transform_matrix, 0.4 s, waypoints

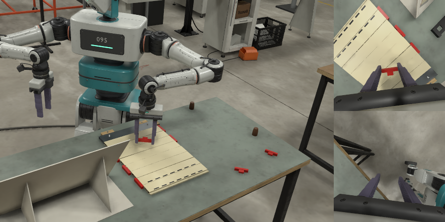R 358 -192 99, 0 0 -100, -100 2 0, 64. L 409 276 71, 0 0 -100, 16 -99 0, 56. Base. Camera 1725 546 1006, -85 -12 -50, -19 98 8
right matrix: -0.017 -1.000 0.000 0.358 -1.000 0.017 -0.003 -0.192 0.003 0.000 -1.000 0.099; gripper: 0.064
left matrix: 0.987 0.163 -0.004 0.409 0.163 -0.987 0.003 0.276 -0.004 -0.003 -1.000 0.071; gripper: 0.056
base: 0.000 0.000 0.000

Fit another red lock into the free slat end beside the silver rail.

right matrix: -0.017 -1.000 0.000 0.358 -1.000 0.017 -0.002 -0.193 0.002 0.000 -1.000 0.099
left matrix: 0.895 -0.445 -0.002 0.424 -0.445 -0.895 -0.001 0.150 -0.001 0.002 -1.000 0.072; gripper: 0.050
